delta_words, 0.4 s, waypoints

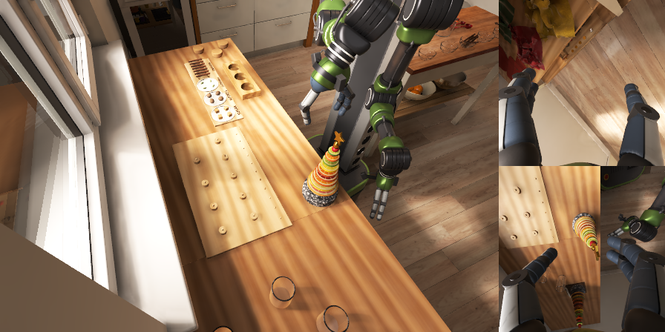R 187 468 529, 9 100 2, 92 -9 37, 74, tips 0 -46 146, 12 45 147, -12 45 147. L 482 923 521, -8 89 -45, 40 45 80, 126, tips 0 75 145, 12 -74 147, -12 -74 147. Base. Camera 1640, 0 79 61, 100 0 0

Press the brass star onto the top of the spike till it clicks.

R left 68 down 18 away 44 tipaway 0 open 1t500500500i500501500m500501500 L right 0 B500500500
